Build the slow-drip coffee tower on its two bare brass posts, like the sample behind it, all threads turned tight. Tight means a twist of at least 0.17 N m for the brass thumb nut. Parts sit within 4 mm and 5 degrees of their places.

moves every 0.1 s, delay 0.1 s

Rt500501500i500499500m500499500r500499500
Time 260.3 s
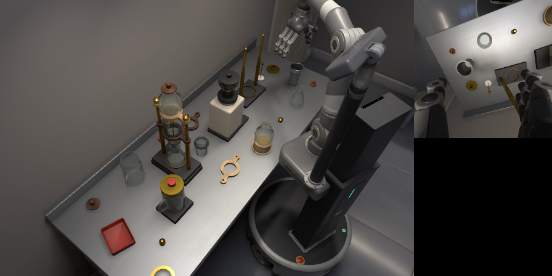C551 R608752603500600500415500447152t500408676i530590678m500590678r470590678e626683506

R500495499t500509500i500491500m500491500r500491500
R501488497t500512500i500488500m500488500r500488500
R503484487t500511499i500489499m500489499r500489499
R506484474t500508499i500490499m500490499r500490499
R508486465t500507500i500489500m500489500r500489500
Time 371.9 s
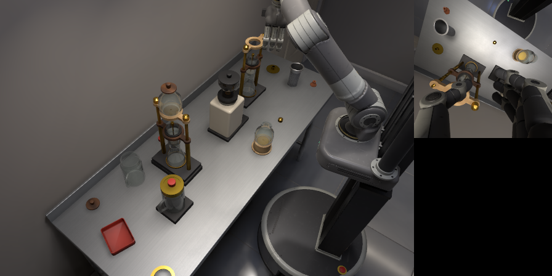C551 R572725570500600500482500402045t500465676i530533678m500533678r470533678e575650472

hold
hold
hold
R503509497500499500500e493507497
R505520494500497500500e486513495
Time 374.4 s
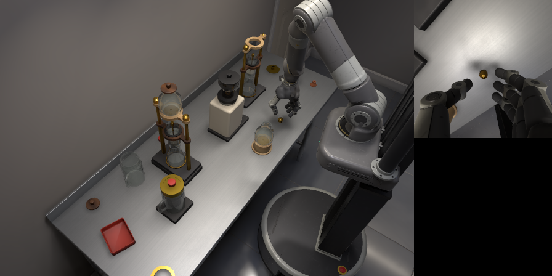C551 R595810546500600500599500517045t500465676i530533678m500533678r470533678e585653502

hold
R500500500
R500500500
hold
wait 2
R500508501t500508500i500492500m500491500r500492500
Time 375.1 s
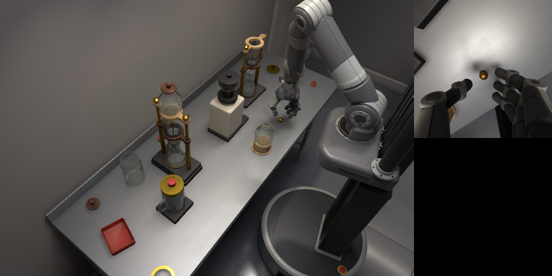C551 R595811546499600500599501517045t500465676i530533678m500533678r470533678e585653503

R501517501500500499500t500511500i500488500m500488500r500488500
R501523501t500511500i500488500m500488500r500488500
R500524500t500510500i500495500m500494500r500495500
R501519500t500504500i500495500m500495500r500495500
R501512500t500499500i500499500m500499500r500499500
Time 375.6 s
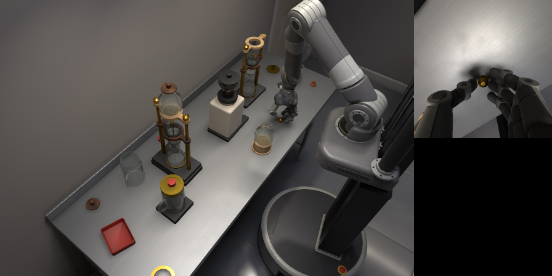C551 R596822546501600500599500517021t500477676i530522678m500521678r470521678e584661512

R500505500t500502499i500498499m500497499r500498499
R500502500t500505498i500498499m500496498r500498499
Rt500507498i500497499m500496499r500497499
Rt500507498m500495499
Rt500507498
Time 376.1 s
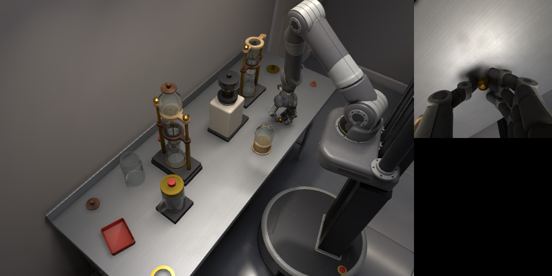C551 R596824546500600500599500517021t500478675i530518677m500521678r470518677e584662513

Rt500507498i500498500m500493499r500498500
Rt500508498m500492498r500497500
Rt500508497i500498499r500497499
R500499500t500509497i500497499m500491497r500497499
R500491500t500510497i500497499m500490497
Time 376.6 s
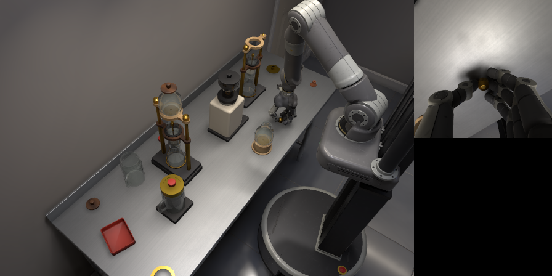C551 R596823546500600500599500517020t500479675i530516676m500522679r470515676e584662513

R500480502500499500500m500489497
R499465507500495500500t500508498
R497454513500490500500t500507498m500489497
R496450519500483500500t500505499i500501501m500490497
R495450523500477500500t500504499r500501501
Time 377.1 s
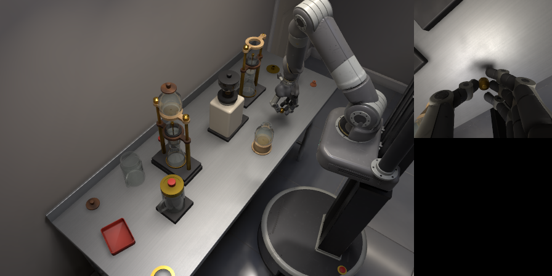C551 R594803552500600501595500532020t500480675i530514676m500523679r470514676e587650500

R496452525500473499500t500503499i500502501m500491497r500502501
R496453525500470499500t500502499
R495454525500470500500t500501500i500502501m500492498r500502501
R496455526500470500500m500493498
R496455527500470499500i500502500
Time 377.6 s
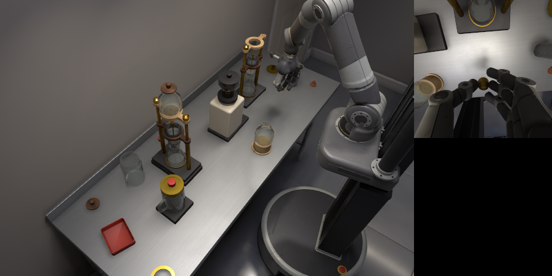C551 R592777565500600501563499578021t500478676i530516678m500522679r470516678e599640494

R495455526500470499500r500501500
R495456526499471500500t500502499r500501500
R494457527499471500500m500495498
R492458528500471500500r500501500
R489458528500470500500t500504498m500494498
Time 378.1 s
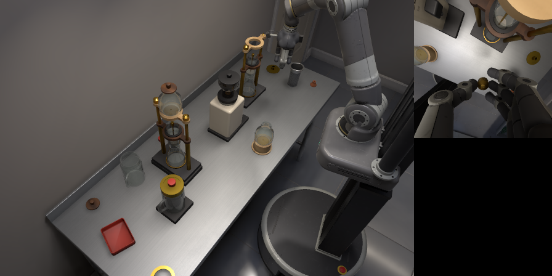C551 R589752580500600501510499599021t500477676i530518677m500521679r470517678e607636495

R486460528500470500500t500506498i500499500r500499499
R483462530500471500500t500507498m500493498r500498499
R478463532500472500500t500507498i500498500m500492498
R475464532500475500500t500507498r500498500
R473468532500481500500
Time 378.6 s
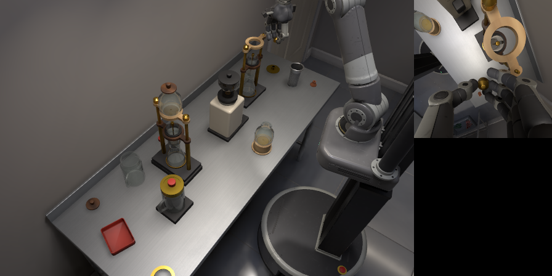C551 R578730597500600500457500590020t500478676i530516677m500522679r470516677e606641504

R472473532500488500500t500506498
R477484526500495500500t500504499r500501500
R483495518t500503499i500501500m500492498
R491501509501500501500t500502499m500493498
R496503503r500501500
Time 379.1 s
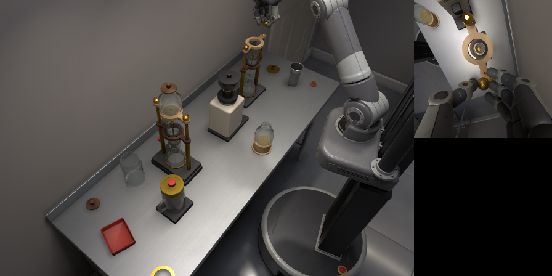C551 R568723610500600500447500585021t500478676i530516677m500522679r470516677e601652516

R499503500i500501500
Rt500504499m500493498
R500500500t500505498i500499500m500492497
Rt500506498r500499500
hold
hold
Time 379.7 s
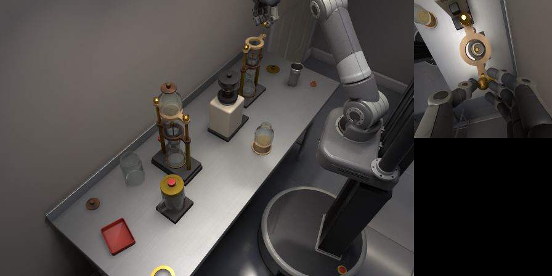C551 R567724610499600501447499585020t500477676i530516677m500521679r470515677e601652516

hold
R501502500499500499500
R501504500499499499500
R500508501
R500512500
R500516500
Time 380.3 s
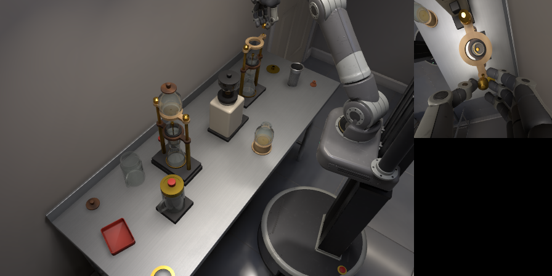C551 R568727610500600500446500584020t500477676i530516677m500521679r470515677e601653517

R500518500
R500516499
R500512500t500505499
R500508500i500501500
R500506500m500493498
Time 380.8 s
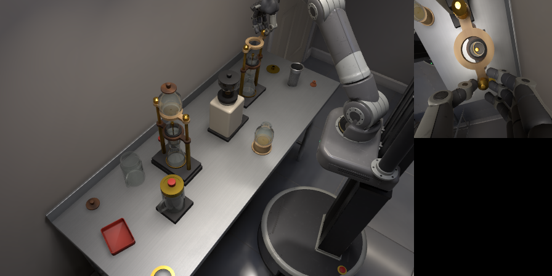C551 R568735610500600500446500584020t500477676i530516677m500521679r470515677e600654518

Rr500501500
Rt500504499
Rt500503499
Rm500493498
R500500499500504500500t500504498
R500500499500523500500t500506498i500499500m500492497r500499500
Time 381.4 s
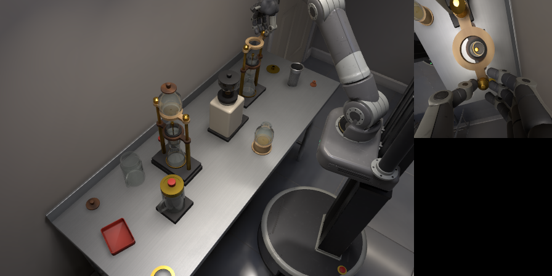C551 R568736610500600500448500586021t500478676i530517677m500521679r470516677e600654517

R500500499500543500500m500491497
R499500499500552500500t500507498i500498500m500490497r500498500
R499500500500554500500
R500500500500554500500t500506498m500491497
R500500499500553500500t500505498
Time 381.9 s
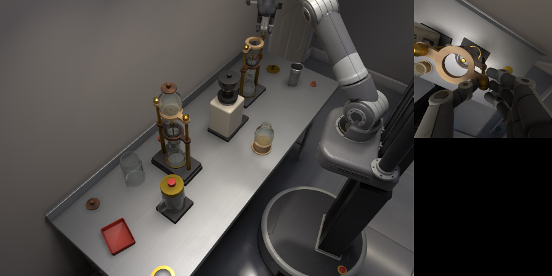C551 R567736610500600500540500592020t500479676i530515677m500522679r470514677e594656515

R500500499500553500500t500504499i500501500r500501500e484508495
R500500500500553500500m500492498
R500500500500553499500t500503499
R500500499500553500500i500501500r500501500
R500500500500553500500
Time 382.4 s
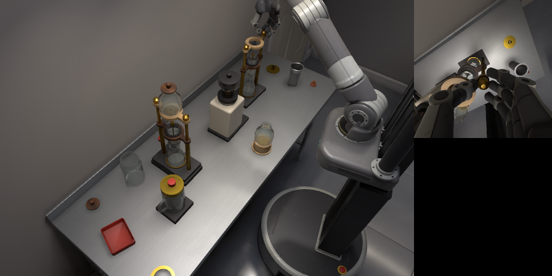C551 R567736610500600500599500513021t500478676i530516677m500522679r470515677e586661513

R500500499500553500500
R499501499500554500500t500505498m500492497
R500500499500554500500m500491497
R500500500500553499500t500506498r500499500
R500500500500553499500t500507498i500499500
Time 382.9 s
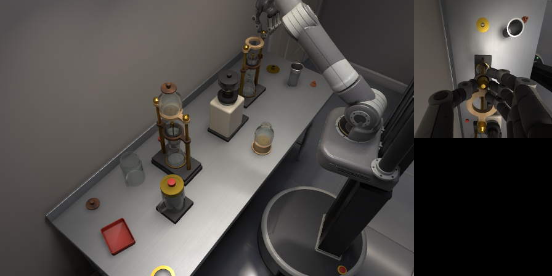C551 R568736610500600500561500421020t500477676i530516677m500521679r470516677e578668512

R500500499500553500500e484520500
R500500499500553500500
R500500500500553500500
R500500499500550500500
R500500499500530500500t500506498
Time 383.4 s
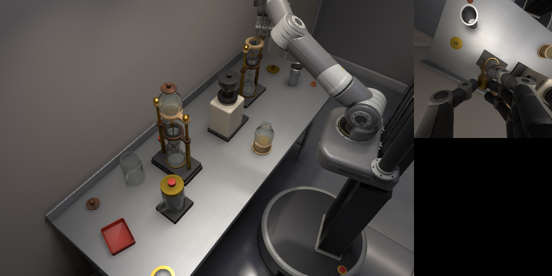C551 R568736610500600500465500406020t500477676i530515677m500521679r470515677e571679512

R500500500500510500500
Rm500492498
Ri500501500r500501500
Rt500504499m500494498
Rt500501500i500501500m500498499r500501500
Rt500499500m500501500
R499499499t500498500i500502500m500502500r500502500
R499497498500496500500t500497500i500503500m500503500r500503500
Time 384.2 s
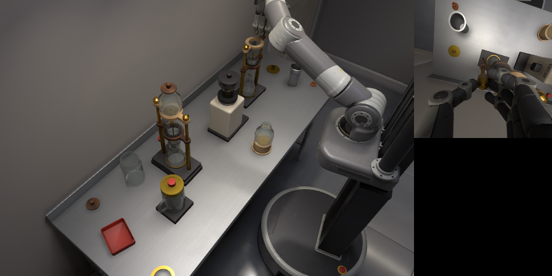C551 R568736610500600500457500410023t500476676i530516677m500522679r470516677e570679512

R500498499500477500500t500496500i500505500m500504500r500505500
R500499499500456500500t500493499i500509500m500506499r500509500
R501499500500448500500i500508501m500504499r500509501
R501499500500446500500t500498500i500506501
R501500500500446500500
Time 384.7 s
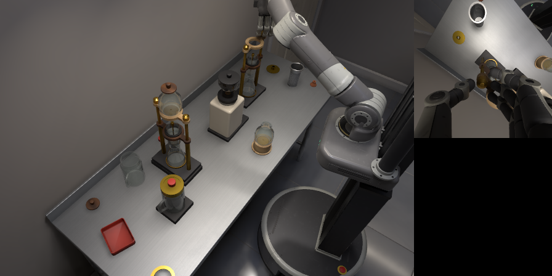C551 R568735610500600500522500402035t500469676i530525678m500528678r470525678e575671511

R500500500500446500500
R500500500500447500500t500501500i500501500
R500499501500447500500
R500499501500447500500
R500500500500446500500
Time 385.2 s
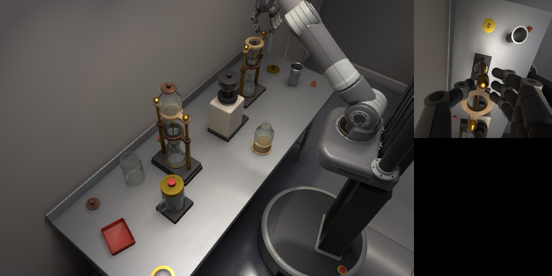C551 R568735610500600500596500470035t500470676i530527678m500528678r470527678e584662513

R500500500500446500500
R500500500500447500500
R500499500500447500500e511493503
R500499500499446501500
R500500500499447500500
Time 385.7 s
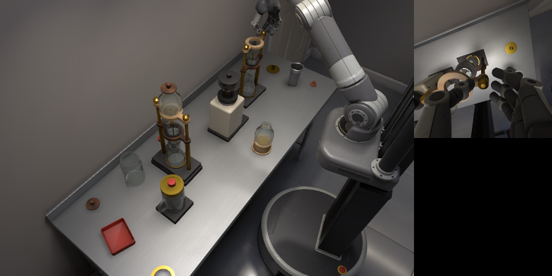C551 R567735610501600500573500568035t500470676i530527678m500528678r470527678e591657515

R501500500500447500500
R500500500500446501500
R500500500500447500500
R500500500500448500500
R499500499499448500500
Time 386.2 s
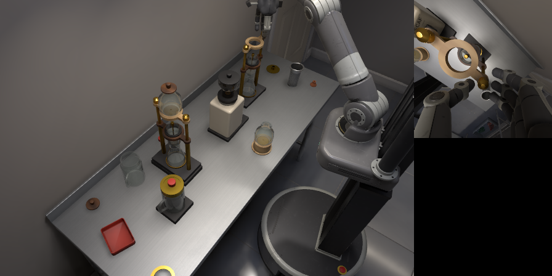C551 R567735610500600500479500598035t500470676i530527678m500528678r470527678e599654517

R500500499500448500500
R500499500500449501500
R500499500500450500500
R500500500500449500500
R499501499499449500500
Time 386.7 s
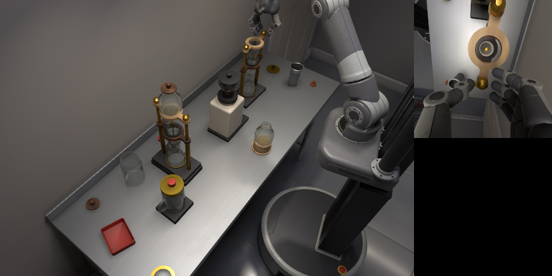C551 R567735610500600500406500535035t500470676i530527678m500528678r470527678e605653520

R500500500500449500500
R501500500500449500500
R500500499500449500500
R500500499500449500500
R500499500500449500500
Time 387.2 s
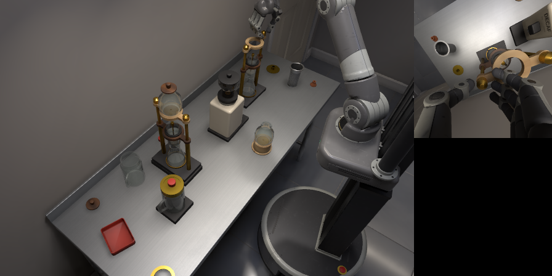C551 R567735610500600500420500440035t500470676i530527678m500528678r470527678e610652522

R500499500500459500500
R500500500500480500500
hold
hold
hold
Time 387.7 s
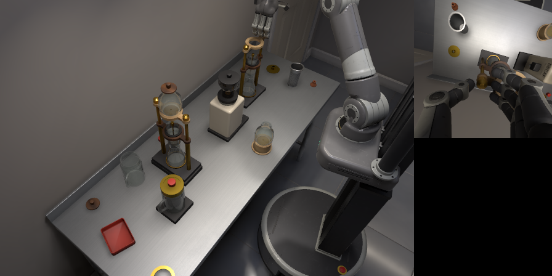C551 R567735610500600500456500410035t500470676i530527678m500528678r470527678e612652523

hold
R501501500t500506500i500495500m500495500r500495500
hold
R501500501t500506500i500495500m500495500r500495500
Rt500506500i500495500m500495500r500495500
Ri500495500m500495500r500495500
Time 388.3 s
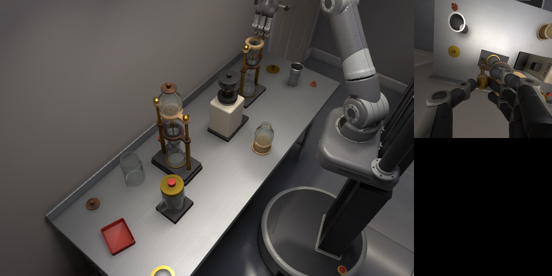C551 R568735610500600500456500410025t500475676i530522678m500523678r470522678e612652523

R500500501t500502499i500499500m500499500r500499500
Rt500507497i500498499m500498499r500499499
R501500501500503500500t500512495i500497498m500495498r500497498
R501500500500522500500t500512495i500496498m500493497r500496498
R500500499500542500500t500512495i500496498m500491497r500495498
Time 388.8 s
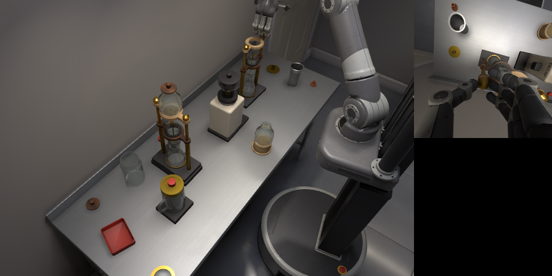C551 R568735611500600500450500413020t500479675i530518677m500523678r470518677e612652523

R500500498500550500500i500497499m500490497
R500500498500551500500t500512496i500497500m500489497r500497500e488499494
R499500498500551500500i500498500r500498500
R499500498500551500500i500498500m500488497
R499500499500551500500t500511496
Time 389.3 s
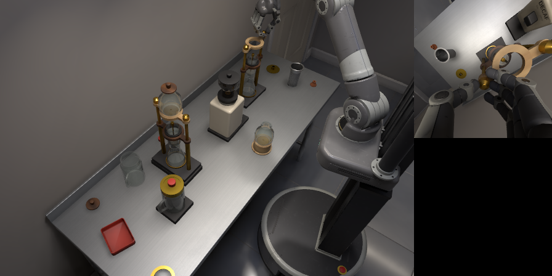C551 R568736610500600500400500492019t500480675i530514676m500523678r470513676e606652520

R498500499500551499500t500510497
R498500499500551499500t500508497i500501500m500489497r500501500
R499500499500551500500m500490497r500501501
R499500499500551500500t500507498i500502501m500492498r500502501
R499500500500551500500t500506498i500502501
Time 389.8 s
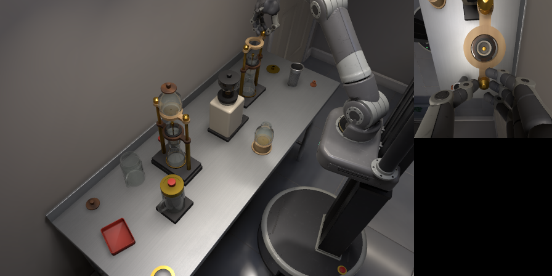C551 R568735610500600500439500579020t500480675i530514676m500523678r470514676e600653518

R499500500500552500500t500505498m500492498
R499501500500553500500m500491497r500501500
R499501500500554499500t500505498i500501500m500492497
R499500500500554499500r500501500
R499500500500554500500m500491497e484508495
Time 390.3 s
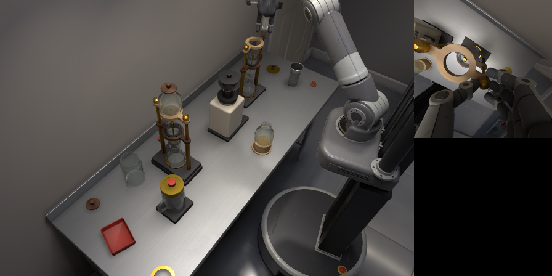C551 R567736610500600499536500593020t500480675i530515677m500523678r470515677e594656515

R500500501500554500500t500506498
R500500501500553499500m500490497
R500500500500553499500t500507498i500499500r500499500
R500500500501554500500
R501501500501554500500
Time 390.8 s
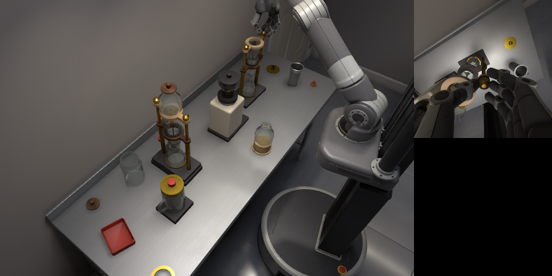C551 R567736610500600499599500516020t500480676i530515677m500523678r470515677e585661513

R501500500500554500500
R501500501500554500500
R501501500500554500500t500506498i500501500
R501500500500553499500t500505498m500492498r500501500
R501501500500553499500e485519500
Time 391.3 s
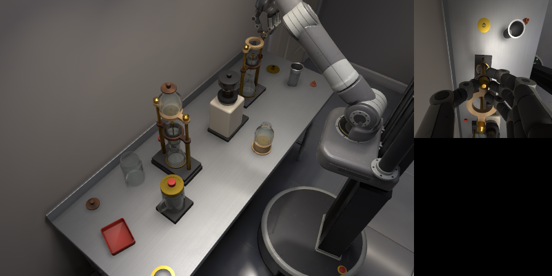C551 R567736610500600500563500423020t500479676i530515677m500522678r470515677e578668512

R501501500500553500500
R501500499500554500500m500491497
R501501499500554500500
R501501499500543500500
R500500500500521500500t500507498i500499500r500499500
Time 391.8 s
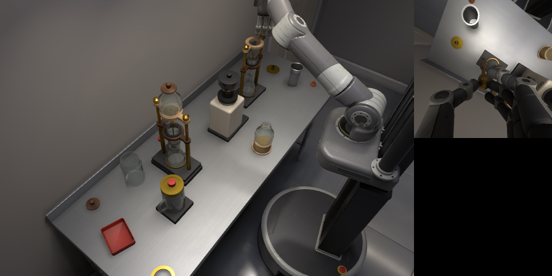C551 R568736610500600500467500406020t500479676i530516677m500522678r470516677e571678512

R500500500t500508497
R500500500499500500500m500491497
hold
Rt500507498
R500500499t500504499m500495499
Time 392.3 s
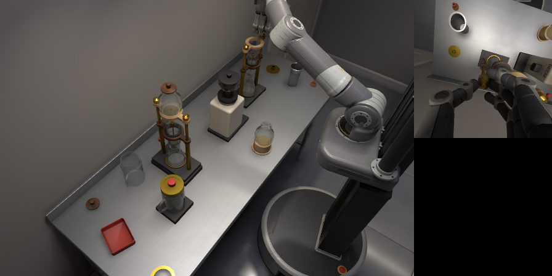C551 R568736611500600499457500410020t500479676i530515677m500522678r470515677e571679513

Rt500501500m500499500
Rt500499500i500502500m500501500r500502500
R499498498t500497500i500503500m500503500r500503500
R499497497500490500500t500496500i500505500m500504500r500505500
R500498498500468500500t500493500i500509501m500506500r500509501
R501499499500451500500t500494499i500509501m500503500r500509501
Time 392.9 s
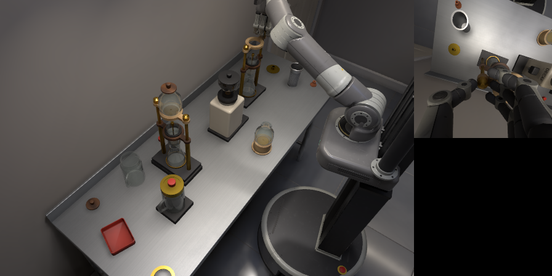C551 R568735610500600499479500402030t500474676i530520677m500527679r470520677e572675512

R501500500500447501500t500494499r500507501
R500500501500446501500t500498500i500504501m500499500r500504501e511484500
R500499500500446500500
R500500500500447500500
R500499500500447500500t500501500i500501500r500501500
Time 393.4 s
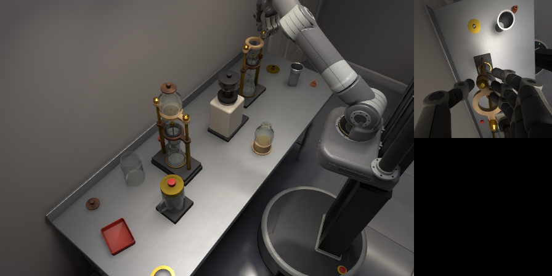C551 R568735610500600499574499433035t500470676i530527678m500527678r470527678e579666512

R500499501500446500500
R500500501500446500500
R500500500500447501500
R500499499500447501500
R501499500500447500500
